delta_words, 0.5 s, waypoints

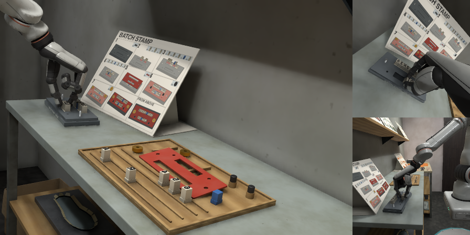R -311 338 1237, 1 100 -2, 86 0 50, 0, tips 29 49 177, 30 83 178, 7 58 91, -14 53 83, -30 53 77. Base. Camera 388, 3 27 96, 99 -12 0

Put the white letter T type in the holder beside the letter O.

R right 0 tipaway 0 open 11t505491500i500507500m500500500r500500500l501500501 B500500500
